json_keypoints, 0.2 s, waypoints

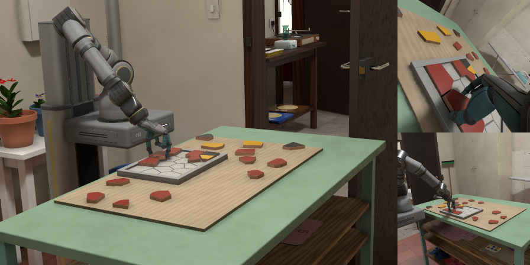R 361 -184 41, 1 1 -100, 97 26 1, 25, tips 12 12 105, 13 62 105, 5 38 53. Base. Camera 1456 -1722 552, -51 83 -23, 86 52 -4
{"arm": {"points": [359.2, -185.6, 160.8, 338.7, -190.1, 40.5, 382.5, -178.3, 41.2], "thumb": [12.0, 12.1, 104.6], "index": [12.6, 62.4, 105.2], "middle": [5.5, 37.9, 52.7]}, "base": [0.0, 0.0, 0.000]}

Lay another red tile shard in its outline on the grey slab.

{"arm": {"points": [359.8, -184.9, 159.1, 346.4, -187.5, 38.9, 376.0, -179.5, 39.4], "thumb": [12.0, 15.1, 104.6], "index": [12.6, 60.4, 105.2], "middle": [5.5, 37.8, 52.4]}, "base": [0.0, -0.1, 0.000]}
